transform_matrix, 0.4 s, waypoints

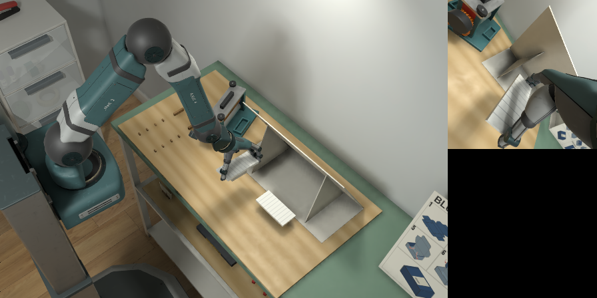R 489 -118 170, -9 -26 -96, 99 11 -12, 96, tips 16 -22 118, 21 113 120, 4 111 123. Base. Camera -62 -895 1467, 33 52 -78, 83 -56 -2
matrix: -0.142 0.986 -0.091 0.489 0.959 0.114 -0.261 -0.118 -0.247 -0.124 -0.961 0.170; gripper: 0.096; thumb: 0.016 -0.022 0.118; index: 0.021 0.113 0.120; middle: 0.004 0.111 0.123
base: 0.000 0.000 0.000

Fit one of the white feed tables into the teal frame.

matrix: -0.329 0.942 -0.066 0.497 0.910 0.297 -0.288 -0.044 -0.252 -0.155 -0.955 0.194; thumb: 0.015 -0.001 0.124; index: 0.020 0.096 0.125; middle: 0.005 0.100 0.125
